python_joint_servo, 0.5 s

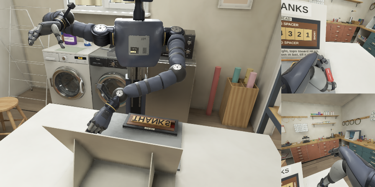R joints 63 111 -38 141 -127 61 -64, 442 -404 432, 74 21 -64, 51 -80 33, 96, tips 15 -12 123, 21 106 124, 4 106 125, -13 107 122, -28 104 102. L joints 68 -4 -99 70 25 -34 116, 542 -261 56, -7 -68 -73, -99 10 0, 44, tips 15 -6 124, 15 -87 125, 6 -44 74, -10 -40 66, -21 -39 59. Torso joints 757. Base. Camera 1309 -81 627, -89 8 -45, 7 100 3
right.servo_j([1.094, 1.936, -0.667, 2.466, -2.220, 1.070, -1.116])
right.gripper.move(0.096)
right.move_thumb(0.015, -0.012, 0.123)
right.move_index(0.021, 0.106, 0.124)
right.move_middle(0.004, 0.106, 0.125)
right.move_ring(-0.013, 0.107, 0.122)
right.move_little(-0.028, 0.104, 0.102)
left.servo_j([1.182, -0.072, -1.729, 1.216, 0.442, -0.599, 2.025])
left.gripper.move(0.044)
left.move_thumb(0.015, -0.006, 0.124)
left.move_index(0.015, -0.087, 0.125)
left.move_middle(0.006, -0.044, 0.074)
left.move_ring(-0.010, -0.040, 0.066)
left.move_little(-0.021, -0.039, 0.059)
torso.move(0.757)
base.move(0.000, 0.000, 0.000)

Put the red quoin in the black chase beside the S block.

left.servo_j([1.081, -0.078, -1.648, 1.168, 0.397, -0.591, 1.929])
left.gripper.move(0.032)
left.move_thumb(0.015, -0.015, 0.124)
left.move_index(0.015, -0.078, 0.125)
